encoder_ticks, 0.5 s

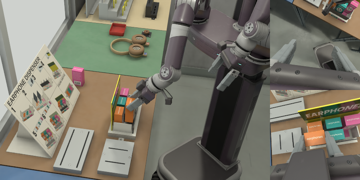R joints -35 58 13 75 118 -45 -50, 549 -18 989, 44 -45 -78, -71 -70 0, 51. L joints 19 -8 13 145 59 22 79, 328 206 1163, 38 -21 -90, -48 -88 0, 94. Torso joints 847. Base. Camera 1243 855 1958, -49 -60 -63, -80 60 5
1653,2711,2198,2907,3392,1540,1483,51,2265,1961,2191,3700,2716,2302,2941,94,847,0,0,2048

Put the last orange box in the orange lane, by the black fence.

1660,2778,2204,2857,3369,1553,1509,49,2264,1961,2191,3700,2716,2301,2941,94,847,0,0,2048
